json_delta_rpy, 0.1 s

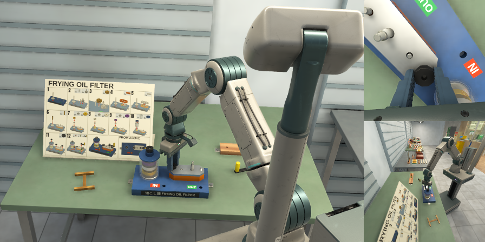R 598 61 84, -1 0 -100, -51 86 0, 27. Base. Camera -513 563 1060, 76 -36 -54, -41 -91 4

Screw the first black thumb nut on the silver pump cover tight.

{"arm": {"grip": 0.39}}
